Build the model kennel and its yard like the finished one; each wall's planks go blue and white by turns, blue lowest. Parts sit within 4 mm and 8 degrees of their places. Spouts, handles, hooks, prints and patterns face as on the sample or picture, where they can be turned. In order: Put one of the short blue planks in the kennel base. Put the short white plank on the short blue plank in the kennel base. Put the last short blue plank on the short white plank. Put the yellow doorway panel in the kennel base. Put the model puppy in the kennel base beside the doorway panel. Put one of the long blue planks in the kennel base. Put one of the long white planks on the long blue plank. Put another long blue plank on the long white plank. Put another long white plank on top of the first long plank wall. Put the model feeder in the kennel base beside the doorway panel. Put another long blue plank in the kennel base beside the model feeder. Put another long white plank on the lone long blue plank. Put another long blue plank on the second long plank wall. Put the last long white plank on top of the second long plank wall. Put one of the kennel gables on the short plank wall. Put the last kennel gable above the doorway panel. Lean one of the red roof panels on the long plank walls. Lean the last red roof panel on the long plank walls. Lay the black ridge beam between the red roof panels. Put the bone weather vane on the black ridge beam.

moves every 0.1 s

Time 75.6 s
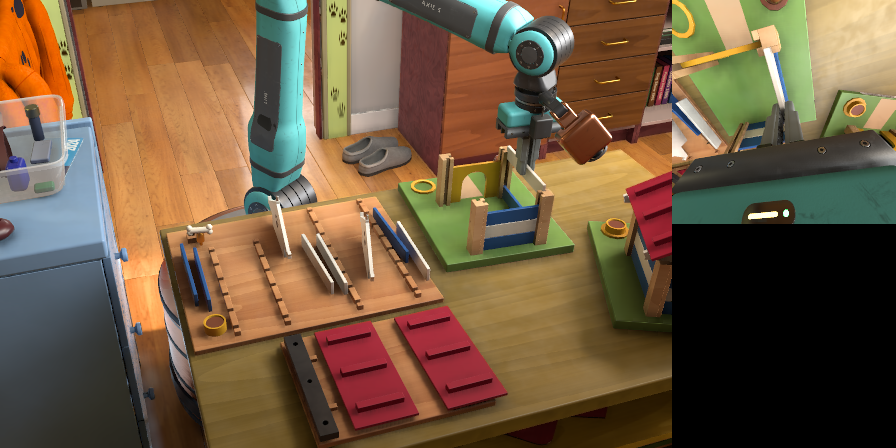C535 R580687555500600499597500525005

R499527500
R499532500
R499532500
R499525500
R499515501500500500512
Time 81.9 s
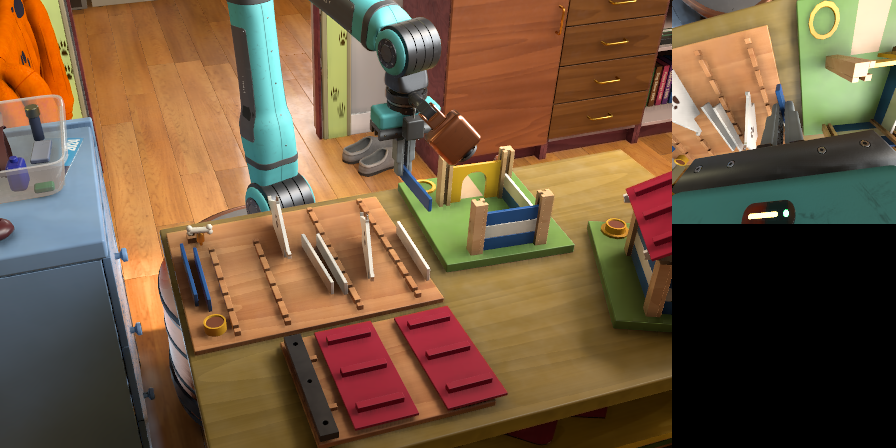C535 R527683553500600501594500534005

R557465514502503500500
R560471515502504500500
R562477516502503500500
R564482517502503500500
R566489517503503500500
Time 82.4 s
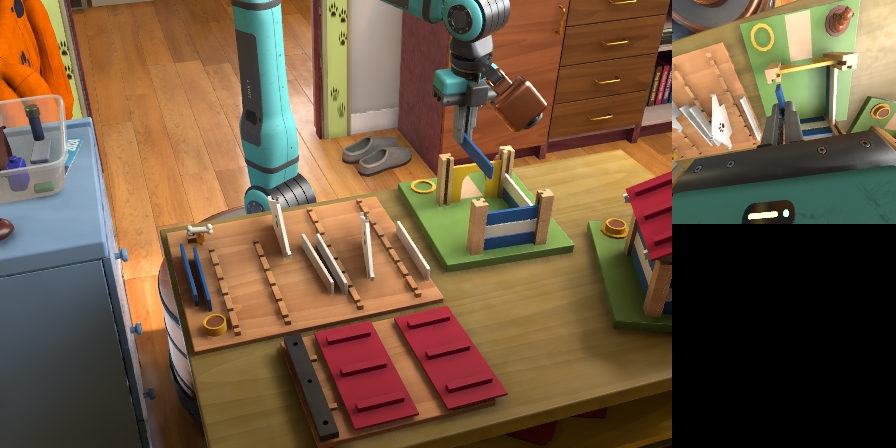C535 R554672560499600503596500529005

R565495517503504500500
R559506515502504500500
R550514513
R533519509501502499500
R517519505
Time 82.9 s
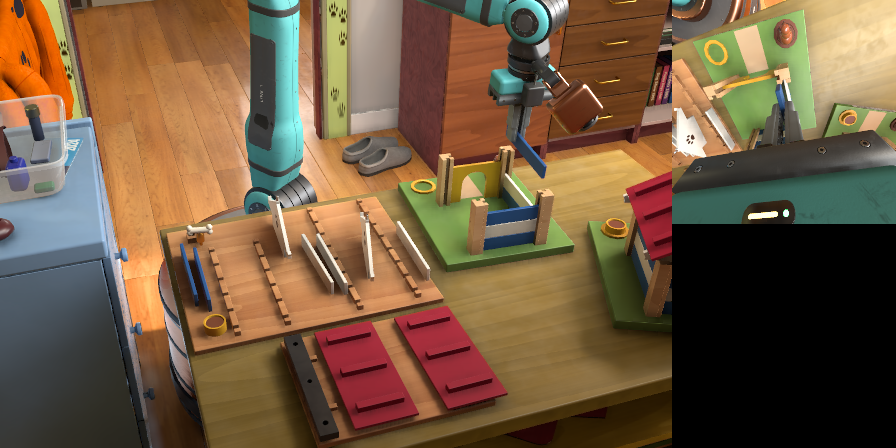C535 R577676566498600506597500525005

R505512502
R500505501
R499500500500500500500
hold
R499499500
